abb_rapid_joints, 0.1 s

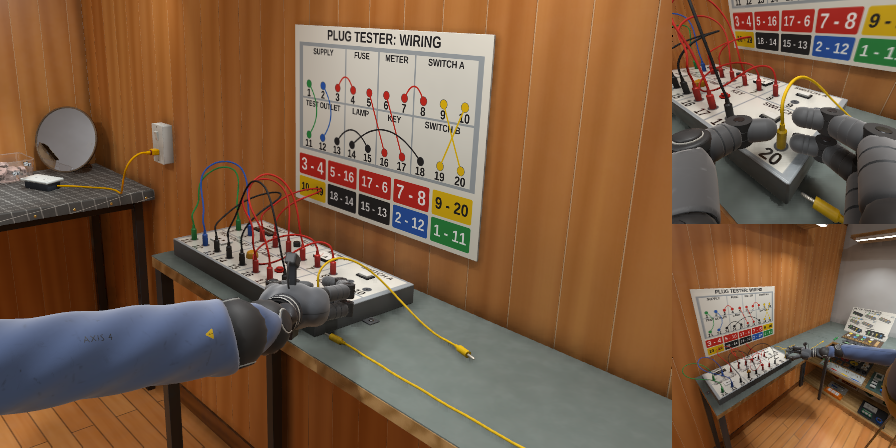R joints 3 30 -22 90 -23 10 114, 780 -151 73, 70 69 -17, 70 -71 -2, 13, tips 0 -19 159, 15 17 160, -15 17 160. Torso joints 929. Base. Camera 244 -1148 546, 47 83 -30, 87 -49 1
MoveAbsJ [2.5,30.5,-21.8,90.3,-23.4,9.9,114.0], vmax, fine, tool0;
g_MoveTo 13.3;
Set_thumb [0.0,-18.7,158.6];
Set_index [15.2,17.2,160.1];
Set_middle [-15.2,17.1,160.0];
Set_torso [929.2];
Set_base [0.0,0.0,0.0];

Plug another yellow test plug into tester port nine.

MoveAbsJ [1.4,31.4,-21.0,92.1,-23.5,9.6,114.7], vmax, fine, tool0;
g_MoveTo 12.7;
Set_thumb [0.0,-18.1,159.0];
Set_index [15.2,17.9,159.7];
Set_middle [-15.2,17.6,160.0];
Set_base [-0.1,0.0,0.0];
